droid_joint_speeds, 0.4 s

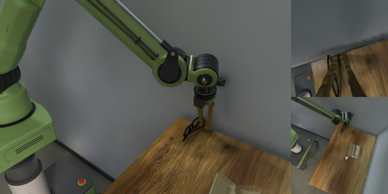R joints 66 38 130 15 82 -61, 428 -704 29, 28 -2 -96, -10 -100 -1, 2. Torso joints 173. Camera -224 -912 551, 68 51 -53, 60 -80 0

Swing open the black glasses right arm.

[0.03, 0.01, -0.01, -0.06, -0.08, 0.35, 1.00, 0.000]
